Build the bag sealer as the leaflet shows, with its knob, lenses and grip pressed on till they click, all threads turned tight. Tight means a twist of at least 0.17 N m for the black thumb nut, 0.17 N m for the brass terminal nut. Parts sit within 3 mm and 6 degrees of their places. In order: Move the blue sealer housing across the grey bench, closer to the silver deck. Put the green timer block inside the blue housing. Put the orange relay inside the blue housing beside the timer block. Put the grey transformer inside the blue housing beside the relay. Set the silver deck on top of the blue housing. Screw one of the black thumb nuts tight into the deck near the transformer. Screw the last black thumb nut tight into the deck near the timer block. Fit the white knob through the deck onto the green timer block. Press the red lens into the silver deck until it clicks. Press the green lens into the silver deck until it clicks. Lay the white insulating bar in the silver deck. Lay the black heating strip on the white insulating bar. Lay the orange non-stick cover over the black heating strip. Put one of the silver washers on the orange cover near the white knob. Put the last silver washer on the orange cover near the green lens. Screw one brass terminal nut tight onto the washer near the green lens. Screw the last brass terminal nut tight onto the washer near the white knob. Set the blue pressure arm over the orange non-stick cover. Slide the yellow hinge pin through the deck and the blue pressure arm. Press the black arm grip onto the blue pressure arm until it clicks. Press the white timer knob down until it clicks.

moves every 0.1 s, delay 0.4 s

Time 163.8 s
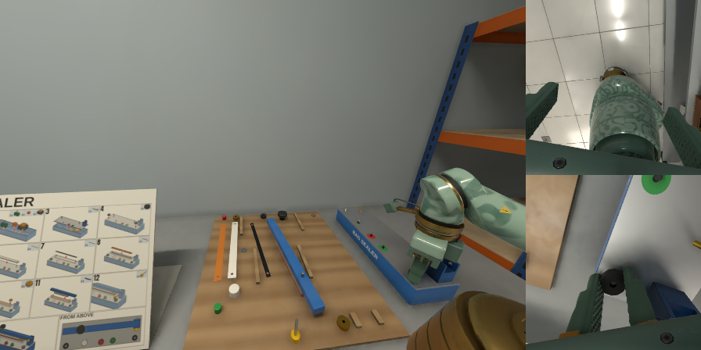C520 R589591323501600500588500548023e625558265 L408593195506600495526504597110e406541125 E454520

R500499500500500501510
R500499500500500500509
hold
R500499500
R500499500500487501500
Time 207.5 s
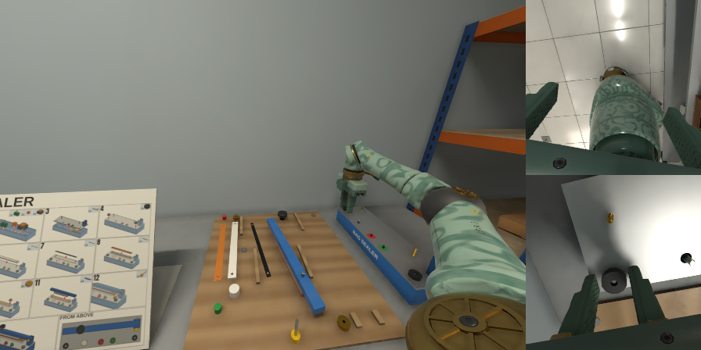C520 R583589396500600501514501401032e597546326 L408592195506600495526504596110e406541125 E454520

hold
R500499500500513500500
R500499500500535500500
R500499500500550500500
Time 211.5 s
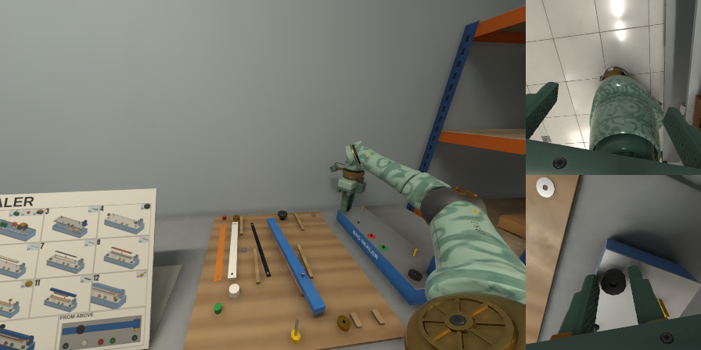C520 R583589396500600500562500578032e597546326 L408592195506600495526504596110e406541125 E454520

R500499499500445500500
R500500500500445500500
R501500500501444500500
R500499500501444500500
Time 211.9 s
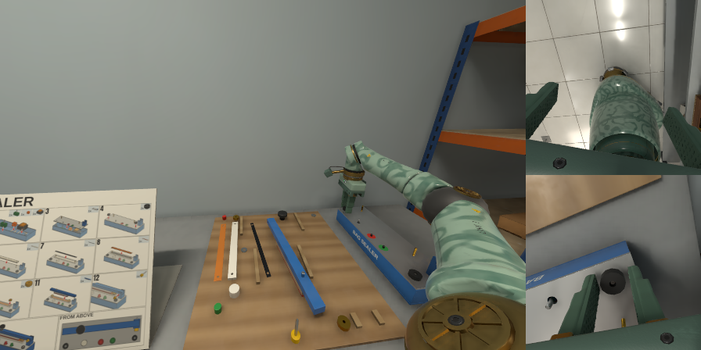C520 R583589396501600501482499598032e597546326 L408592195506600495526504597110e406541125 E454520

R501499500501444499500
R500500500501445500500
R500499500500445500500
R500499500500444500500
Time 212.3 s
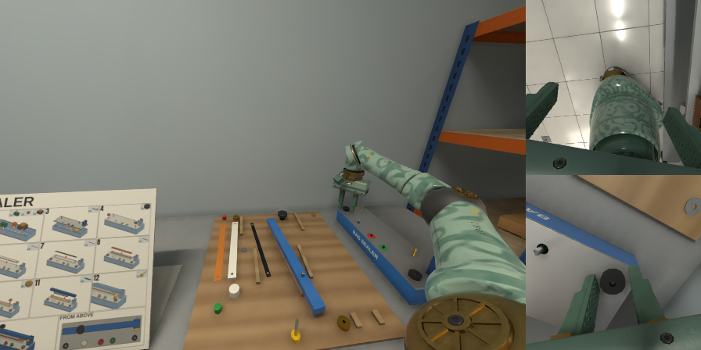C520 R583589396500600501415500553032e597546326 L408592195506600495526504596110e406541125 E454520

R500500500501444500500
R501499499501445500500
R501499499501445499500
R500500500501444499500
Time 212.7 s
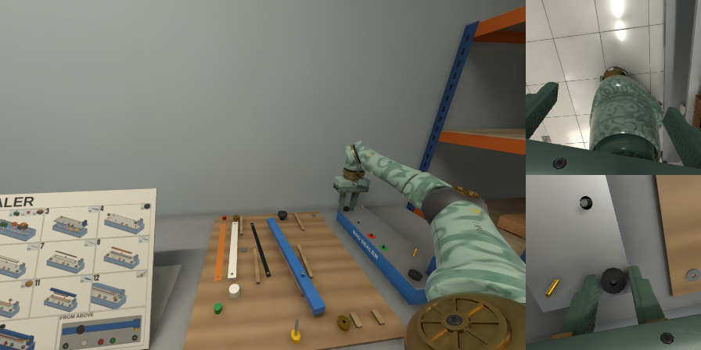C520 R583589396500600500404501473032e596547326 L408592195506600495526504597110e406541125 E454520

R500500500500444500500
R500499500500448500500
R500500499500468500500
R501499499500488500500
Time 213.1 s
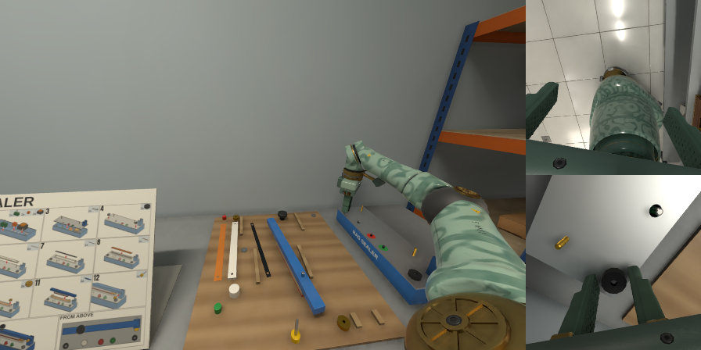C520 R583589396501600501456501410032e597546326 L408592195506600495526504597110e406541125 E454520

hold
R500500500500501500468
hold
hold
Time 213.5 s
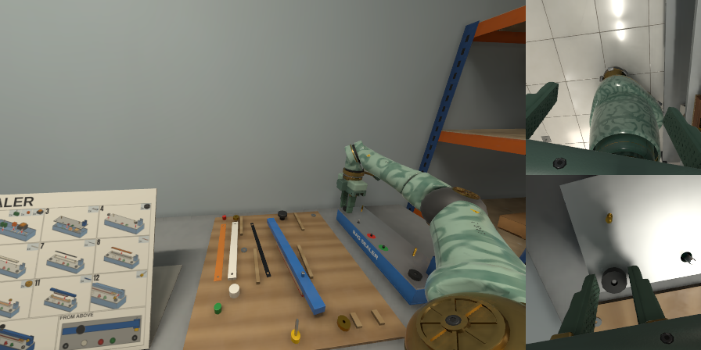C520 R583589396501600501514501401032e597546326 L408592195506600495526504596110e406541125 E454520

hold
R500499500500504500500
R500499500500523500500
R500499500500543500500
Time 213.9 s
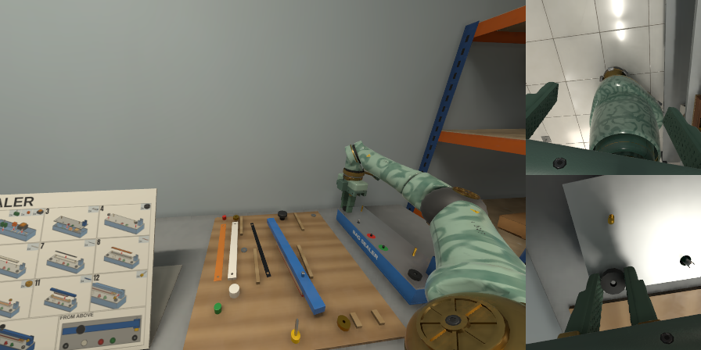C520 R583589396501600500514500401024e597547326 L408592195506600495526504597110e406541125 E454520

R500499500500553500500
R500499500500556500500
R500499500500557501500
R500499500500556501500
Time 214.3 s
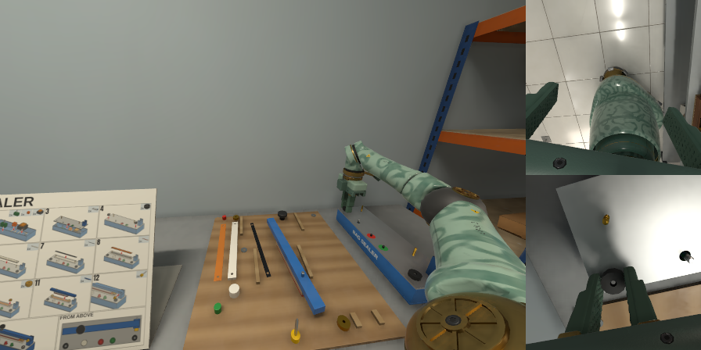C520 R583589396501600501491501400024e597547326 L408592195506600495526504597110e406541125 E454520

R500499500499556501500
R500499500499556501500
R500499500500556501500
R500499500500556500500
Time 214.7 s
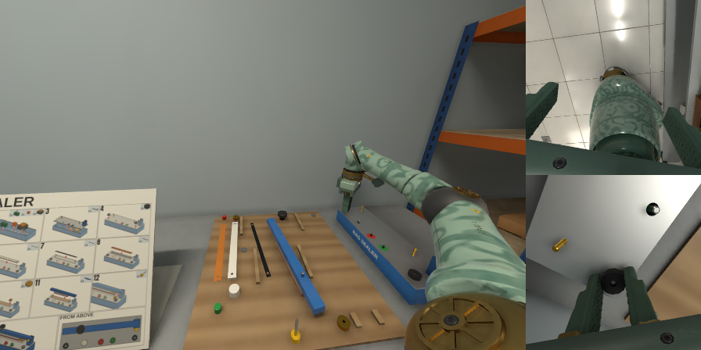C520 R583589396501600501420501440024e597546326 L408592195506600495526503597110e406541125 E454520

R500499500499556500500
R500499500499556501500
R500499500500556501500
R500499500500555500500
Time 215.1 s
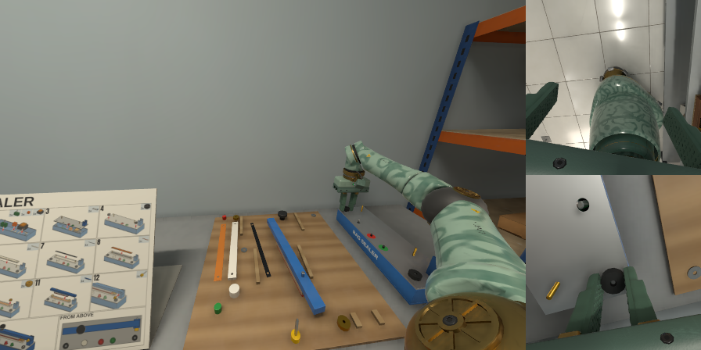C520 R583589396501600501402501519023e597546326 L408592195506600495526504597110e406541125 E454520

R500499500500555500500
R500499500500556501500
R500499500500556501500
R500499500500555501500
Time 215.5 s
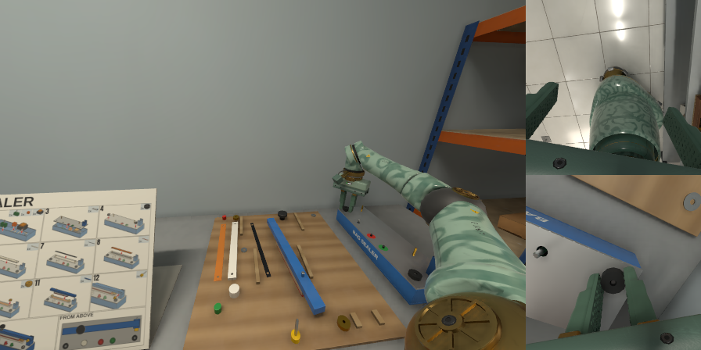C520 R583589396501600501448500585023e596547326 L408592195506600495526504597110e406541125 E454520

R500499500500556501500
R500499500500556500500
R500499500499555500500
R500499500499552501500
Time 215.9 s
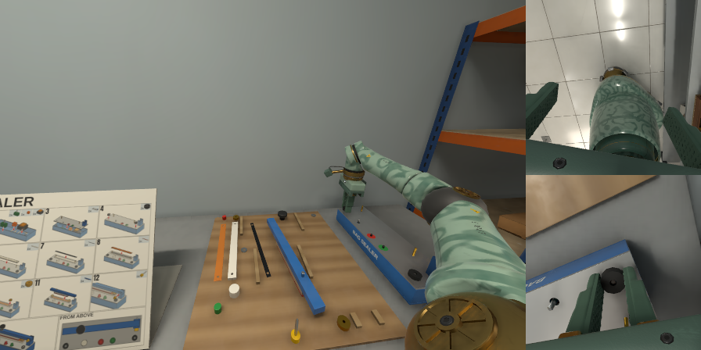C520 R583589396501600501528499596023e597546326 L408592195506600495526504597110e406541125 E454520

R500499501500533501500
hold
hold
hold
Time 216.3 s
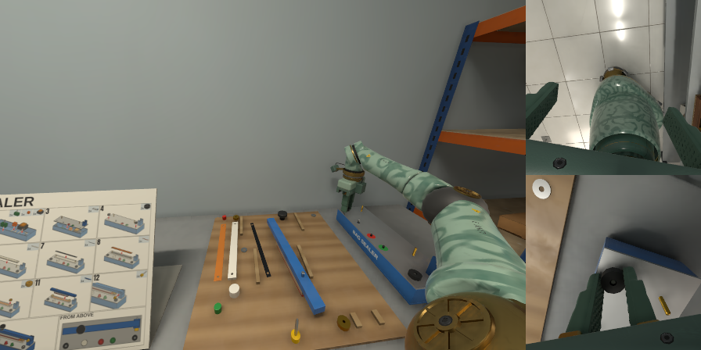C520 R583589396501600500590499544023e597547326 L408592195506600495526504596110e406541125 E454520

R500499501501500501510
R500499501501500501509
R500499500
hold
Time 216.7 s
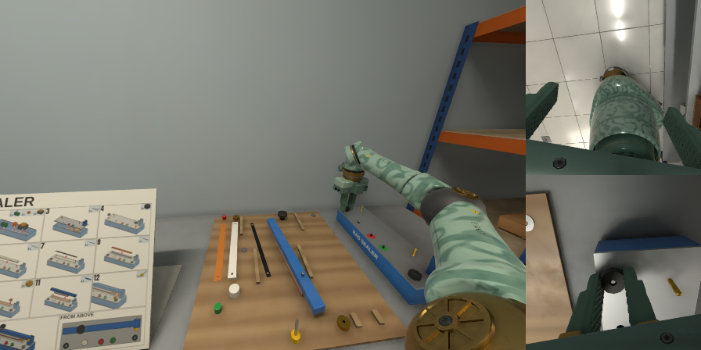C520 R583589396501600500597499526023e596547326 L408592195506600495526503597110e406541125 E454520

R500499499500487500500
R500499500500465499500
R500500500500450499500
R500500500500446500500
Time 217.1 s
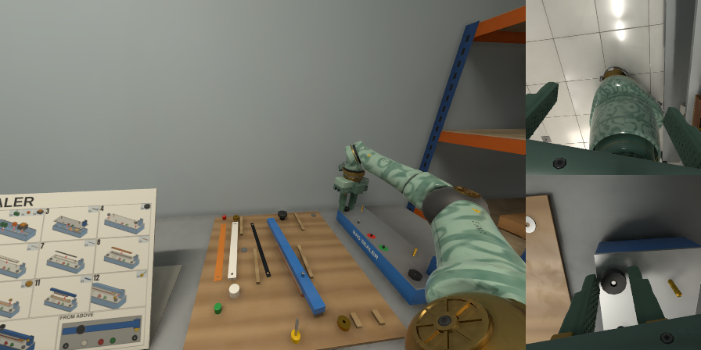C520 R583589396500600501597499526032e597546326 L408592195506600495526504597110e406541125 E454520

R501499499501445500500
R501499499501445500500
R500499499500445499500
R500500500500445499500
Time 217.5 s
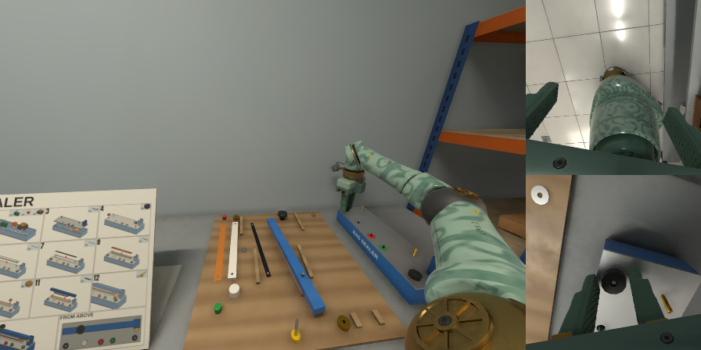C520 R583589396501600501569499572032e596547326 L408592195506600495526504596110e406541125 E454520

R500500500501445500500
R501499500501444500500
R500499500501444500500
R500500500500445500500
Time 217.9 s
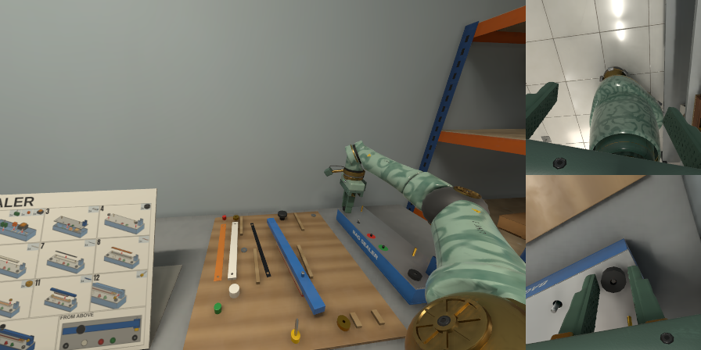C520 R582589396501600500494500600032e596547326 L408592195506600495526504597110e406541125 E454520

R500500500500445499500
R500499500501445500500
R500499499501445500500
R501499499501445500500
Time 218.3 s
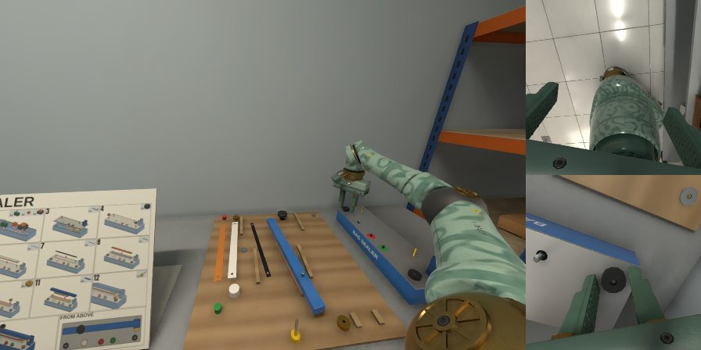C520 R583589396500600501422500562032e597547326 L408592195506600495526504597110e406541125 E454520

R500500500501444500500
R500500500501444499500
R500499500500445499500
R500499500500445500500
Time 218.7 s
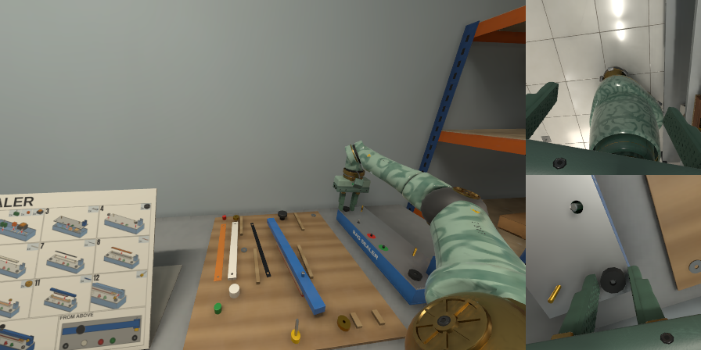C520 R583589396501600501401501485032e597546326 L408592195506600495526504597110e406541125 E454520

R500500500500445500500
R501499499501445500500
R500500499501457500500
R501500500500479500500
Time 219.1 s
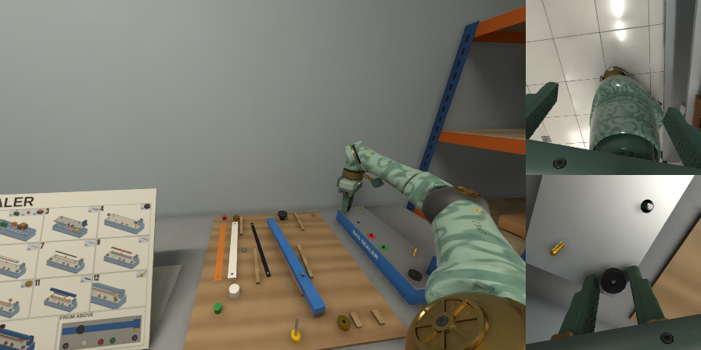C520 R582589396501600501445501416032e596547326 L408592195506600495526504597110e406541125 E454520

hold
hold
R500499499500501499469
hold
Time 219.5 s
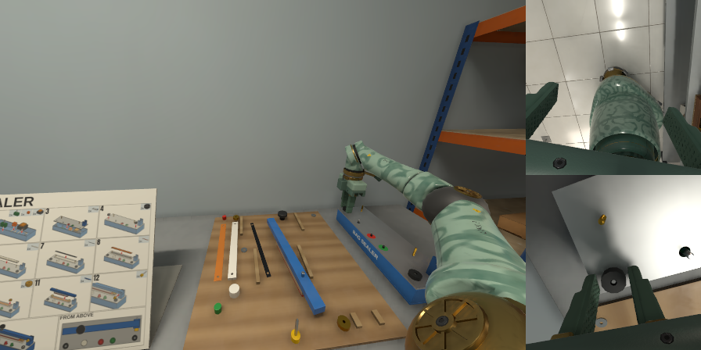C520 R583589396501600501511501401032e597547326 L408592195506600495526503597110e406541125 E454520

R500499499500500500500
hold
R500499500500512500500
R500499500500535500500
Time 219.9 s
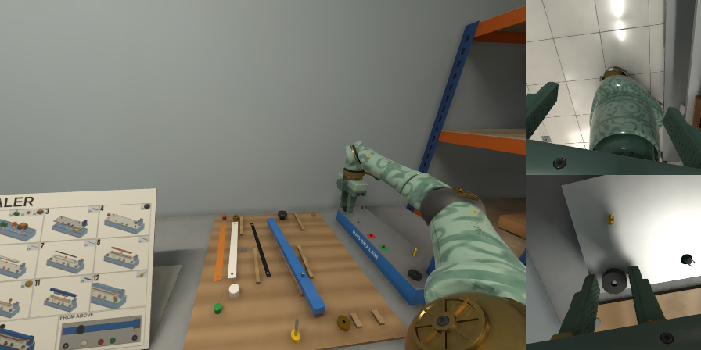C520 R583589396501600501512500401023e596547326 L408592195506600495526503597110e406541125 E454520

R500499500500551501500
R501499500500555501500
R501499500500555501500
R500499500500556501500
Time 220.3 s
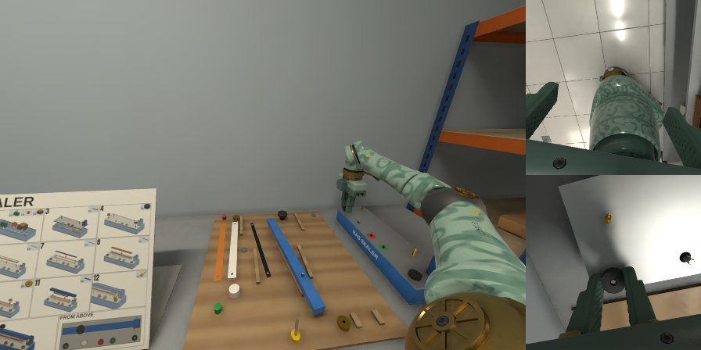C520 R583589396501600501498501400023e596547326 L408592195506600495526504597110e406541125 E454520

R500499500499556501500
R500499500499556501500
R500499500500556501500
R500499500500556501500
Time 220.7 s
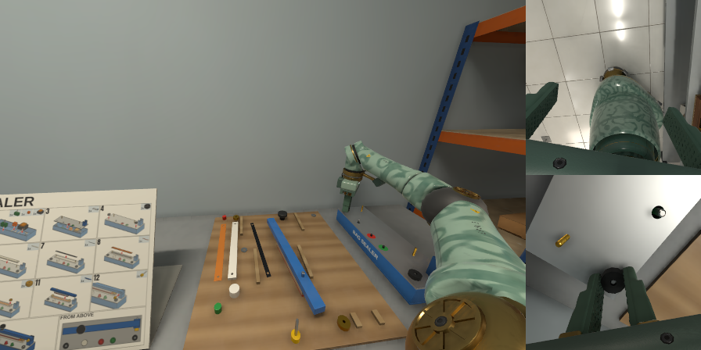C520 R583589396501600501426501433023e597546326 L408592195506600495526503596110e406541125 E454520

R500499500500556501500
R500499500500556501500
R500499500500556501500
R500499500500555501500
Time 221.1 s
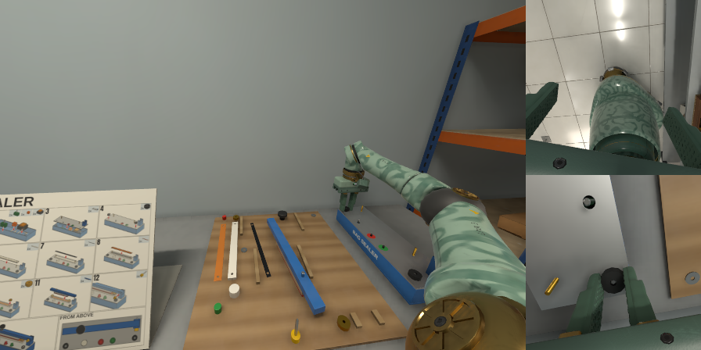C520 R583589396501600501401501511023e597547326 L408592195506600495526504597110e406541125 E454520

R500499500500555501500
R500499500500556501500
R500499500500556501500
R500499500500556501500
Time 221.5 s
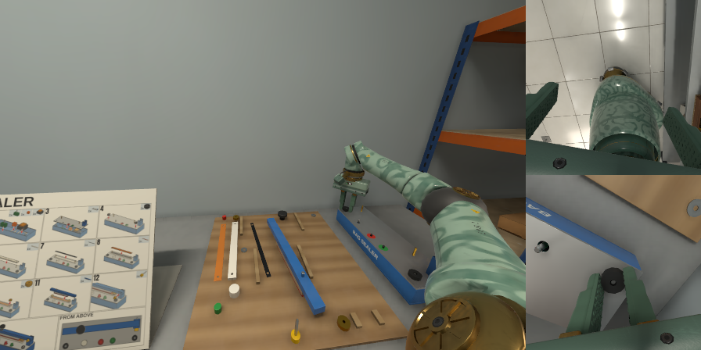C520 R583589396501600501441500581023e597547326 L408592195506600495526504597110e406541125 E454520

R500499500500556501500
R500499500500556501500
R500499500500555501500
R500499500500555502500
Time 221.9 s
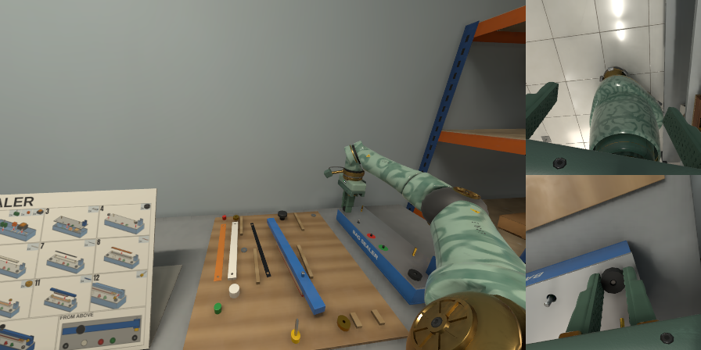C520 R583589396501600501521499598023e597546326 L408592195506600495526504597110e406541125 E454520

R500499500500543502500
R500499500500521501500
R500499500500506501500
hold
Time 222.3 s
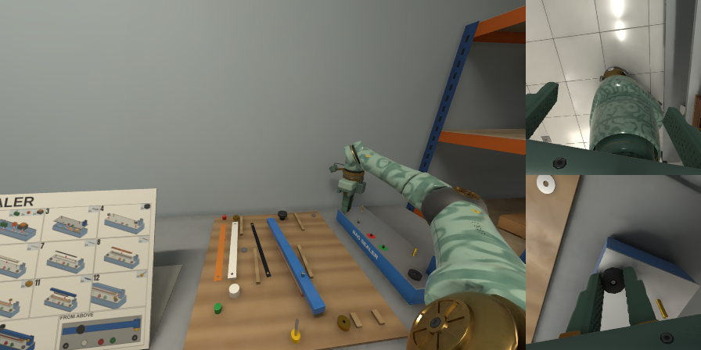C520 R583589396502600501586498550023e597546326 L408592195506600495526504596110e406541125 E454520

hold
R500499500500499501510
R500499500500499501509
hold
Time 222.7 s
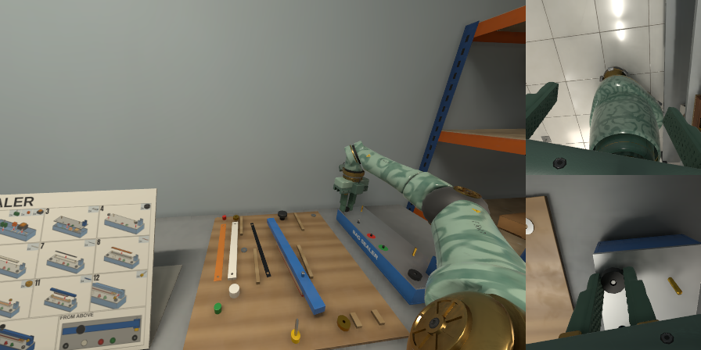C520 R583589396501600501597499523023e597546326 L408592195506600495526504597110e406541125 E454520

R500499500500500500500
R500499500500489500500
R500500500500468500500
R500500500500454500500
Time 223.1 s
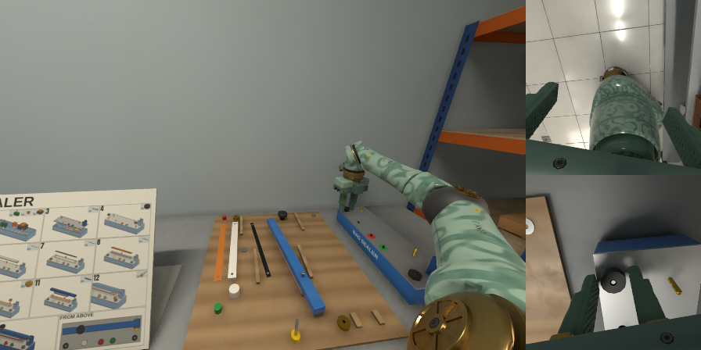C520 R583589396501600501597499523032e597546326 L408592195506600495526504597110e406541125 E454520

R501500499500450500500
R501500499501451499500
R501499499501454499500e503488498 Le499500500
R500498500501456500500
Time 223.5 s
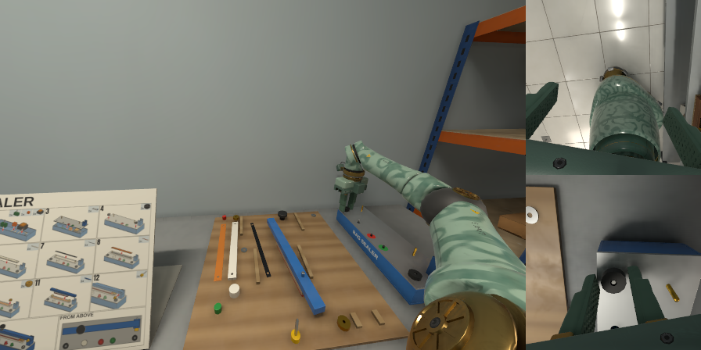C520 R583589396501600501586499552032e596548326 L408592195506600495526504596110e406541125 E454520

R500499500500453500500
R501499500500451500500
R501499500501450500500
R500499500501449500500
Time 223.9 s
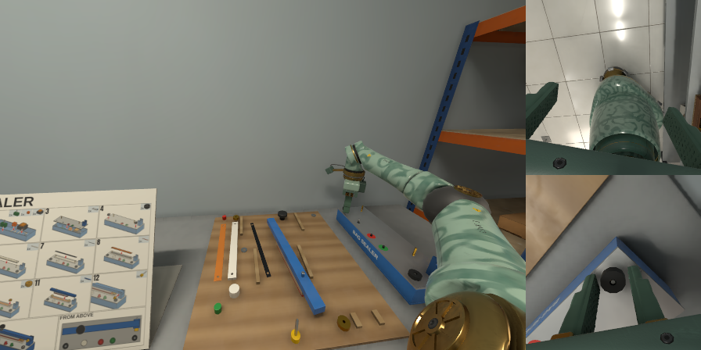C520 R583589396501600501531499595032e597544326 L408592195506600495526504597110e406541125 E454520

R500499500501449499500
R500500500501454499500
R500499500500472500500
hold
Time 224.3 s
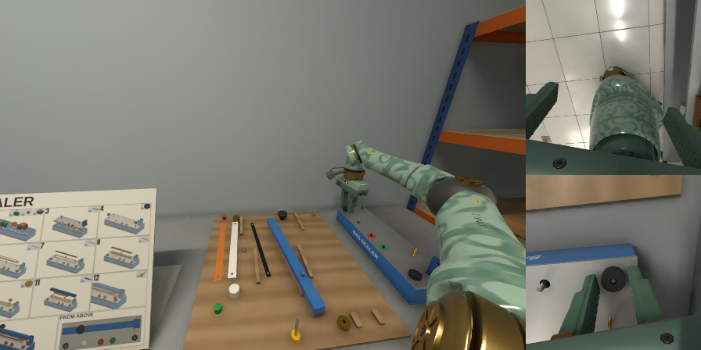C520 R583589396500600501458499591032e597539325 L408592195506600495526504596110e406541125 E454520

hold
R501500500500501500469
hold
hold
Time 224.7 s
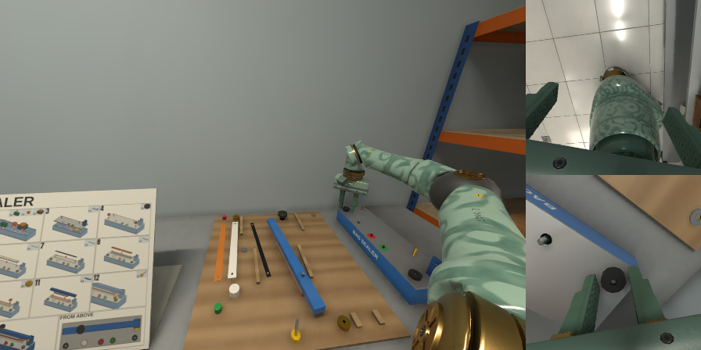C520 R582589396501600501417500556032e597537325 L408592195506600495526504596110e406541125 E454520

hold
R500500499500505500500
R500500499500523500500
R500500499500541501500e502508500
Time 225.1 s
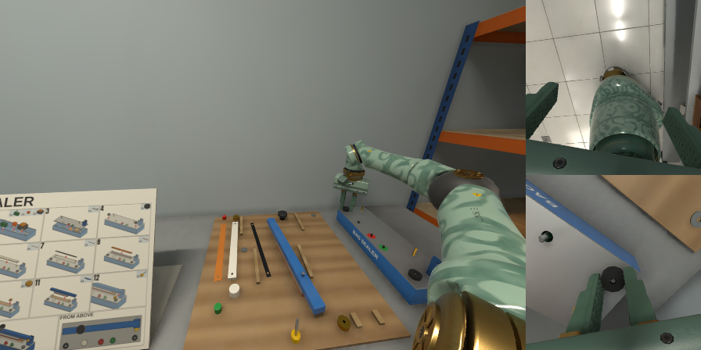C520 R583589396501600501418500557023e597537325 L408592195506600495526504597110e406541125 E454520

R500500499500549501500
R500500499500550501500
R500500500500550501500
R500500500499551501500
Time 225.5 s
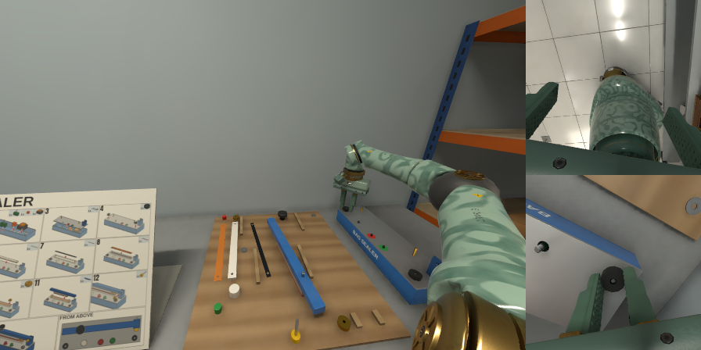C520 R583589396501600501440500580023e597539325 L408592195506600495526504596110e406541125 E454520

R500500500499551501500
R500500500499550501500e499500501
R500500500500551501500
R500500500500552501500e501501499
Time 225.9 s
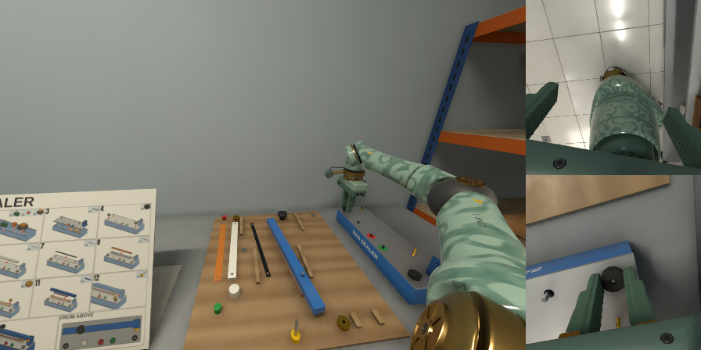C520 R582589396501600501512499599023e597541325 L408593195506600495526503597110e406541126 E454520

R500500500500552501500
R501500500499548500500e499500502
R501500500499530500500
hold
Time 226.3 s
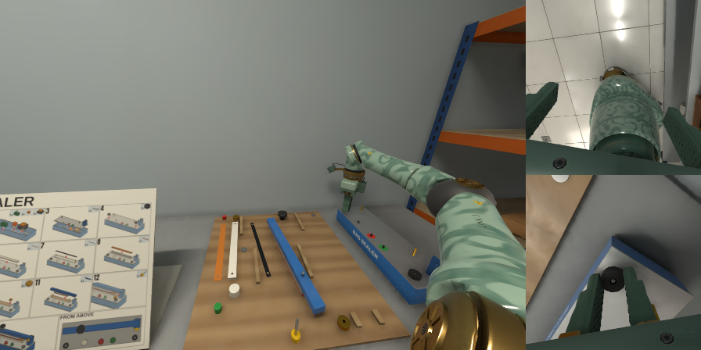C520 R583589396501600501576499565024e597542325 L408592195506600495526503596110e406541125 E454520

hold
R501500500501504500500
R501500500500521500500
R501500500500537501500 L500499500
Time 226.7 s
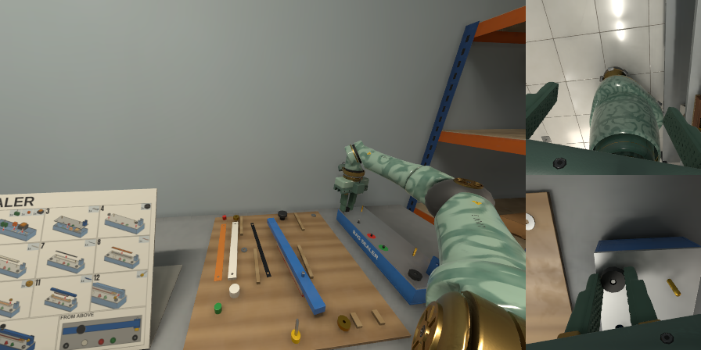C520 R583589396501600500596499526024e597542326 L408592195506600495526503597110e406541125 E454520

R501500500500528500500
R501500500500512500500
hold
hold
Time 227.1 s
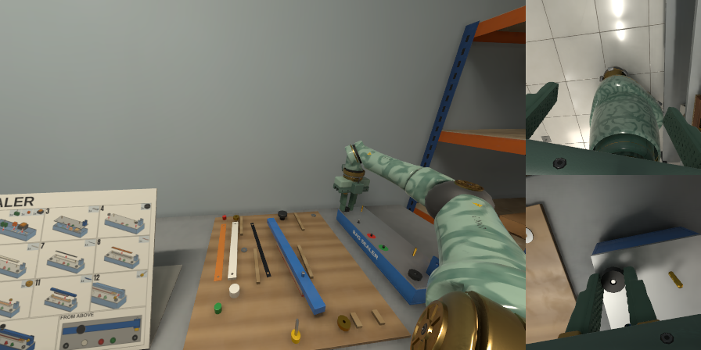C520 R583589396501600501600499498023e597543326 L408592195506600495526503597110e406541125 E454520

R501500500500502500510
R501500500500502500509
hold
hold
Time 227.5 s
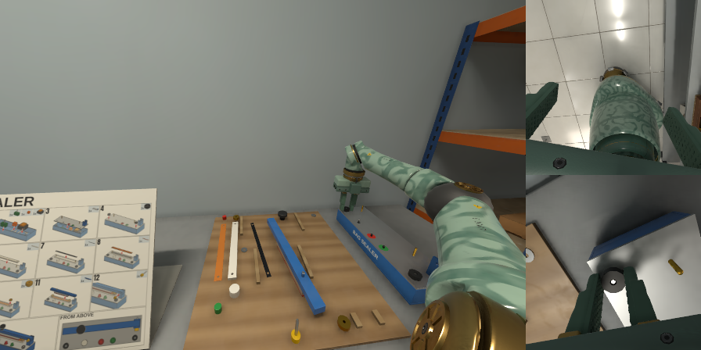C520 R583589396501600501599499489023e597544326 L408592195506600495526504597110e406541125 E454520

R500493499
R501482499e500490499
R497471497e498484500
R489463492e499481498
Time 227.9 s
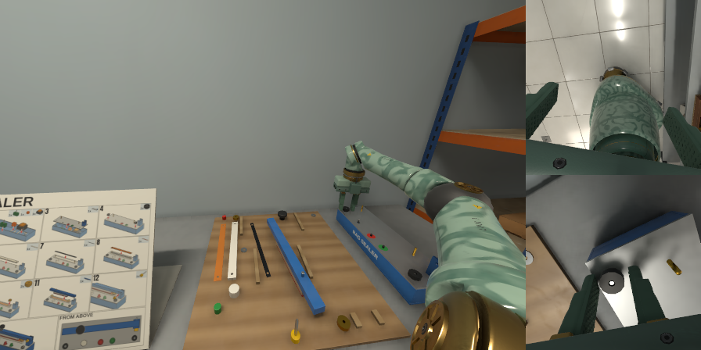C520 R583589396501600501599499488032e597544326 L408592195506600495526504597110e406541125 E454520

R479467484e503487496
R468482476e508496492
R467495475
R477500483
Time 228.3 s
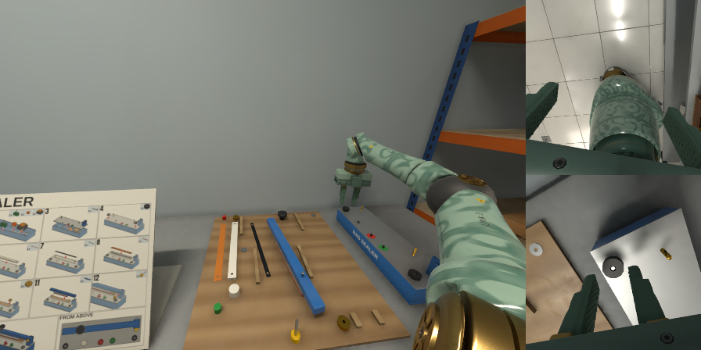C520 R580578395501600501599499487032e597538325 L408592195506600495526504596110e406541125 E454520

R487501489e503506498
R491502492e500509502
R491501493e499510503
R490501492e500510502
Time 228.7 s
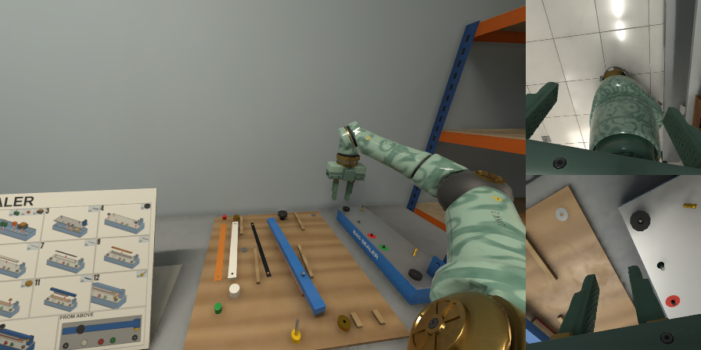C520 R569573386501600501599499487032e599537323 L408592195506600495526504597110e406541125 E454520

R490500492e500509502
R491500492500499500500e500507502
R491500493e498508502 Le499501500
R488499492500498500500e499506502
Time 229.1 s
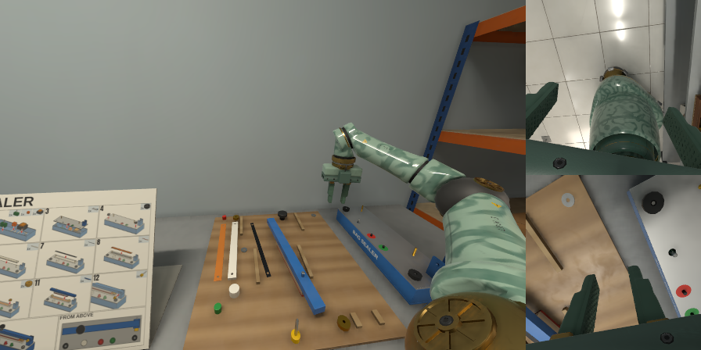C520 R564574383501600501599499487032e600541323 L408592195506600495526504596110e406541125 E454520

R481500486500492500500e499502502
R475502480500485500503e500501501
R473503478500482500500
R472504479500482500500
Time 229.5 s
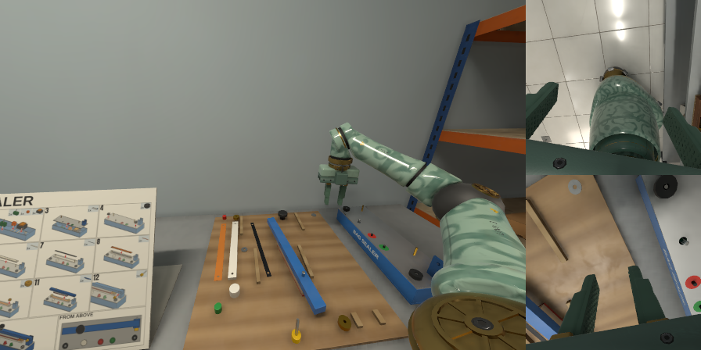C520 R560574379501600501599499489032e599543324 L408592195506600495526504596110e406540125 E454520

R472504479500482500500
R473504479499482500500
R473504479499481500500e493502507
R472504479500481500500e492500506 Le501497500
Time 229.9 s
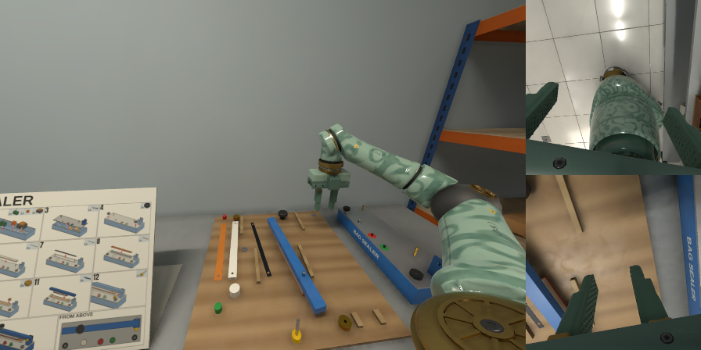C520 R549575371501600502599499513035e599544324 L408592195506600495526504596110e406540125 E454520

R473503478500482500500e490500507 Le501498500
R472504478499482500500e489503510
R472504479499482500500
R473504479500482501500
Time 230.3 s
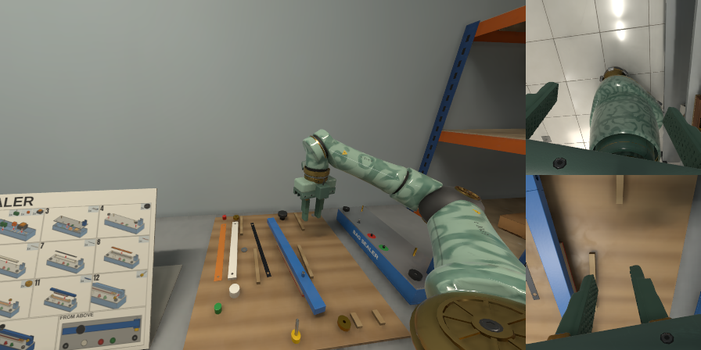C520 R536579362501600501592498540035e594547328 L407593195506600495526504596110e405541126 E454520

R473503479500482501500
R473504479500482500500
R472504479500482500500
R472504478499482500500
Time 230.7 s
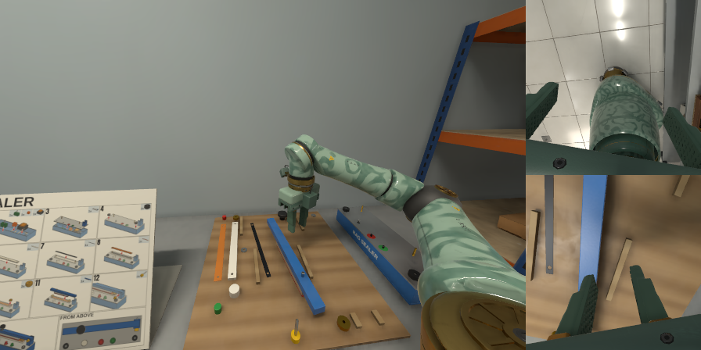C520 R524580353501600501577499564035e589548332 L408593195506600495526504596110e406541125 E454520

R473504478499482500500
R473504479500482500503
R472504479500482500500
R472504479500482500500
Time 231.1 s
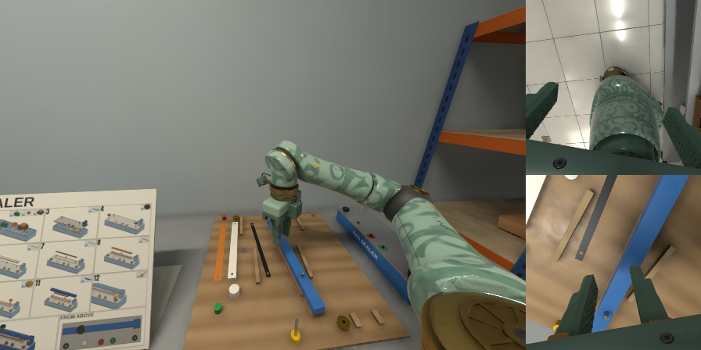C520 R512582344501600501557499582035e579550337 L408593195506600495526504596110e406541125 E454520

R473503479500482500500
R473504478500483500500
R473507478499485501500
R475511481499488501500
